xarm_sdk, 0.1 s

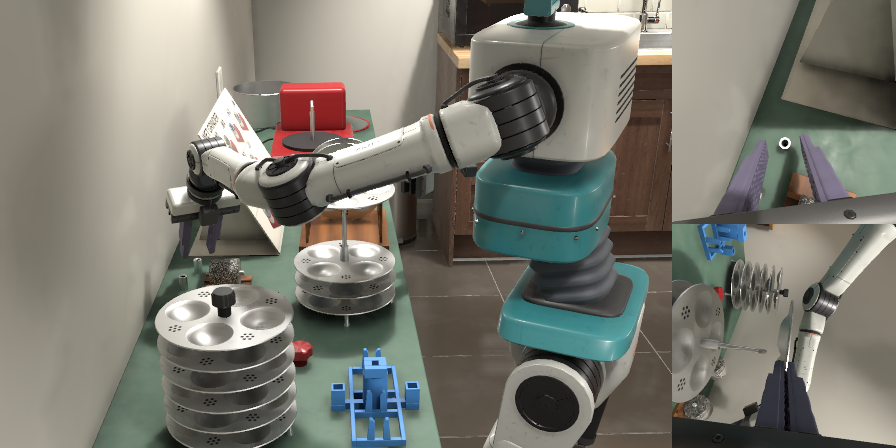R 352 16 1023, 29 96 -1, -1 1 100, 2. L 685 100 859, 40 -30 -87, -61 -79 0, 42. Base. Camera -219 1264 1495, 42 -82 -38, -89 -45 -2
right.set_servo_cartesian([351.8, 15.7, 1022.7, 90.4, 0.6, 163.4])
right.set_gripper_position(13)
left.set_servo_cartesian([685.0, 99.8, 858.9, -179.7, -30.0, -38.0])
left.set_gripper_position(278)
base.move(0.0, 0.0, 0.0)

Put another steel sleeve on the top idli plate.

right.set_servo_cartesian([349.7, 15.0, 1008.7, 90.1, 0.2, 163.4])
right.set_gripper_position(0)
left.set_servo_cartesian([685.0, 99.7, 859.0, -179.7, -30.0, -38.0])
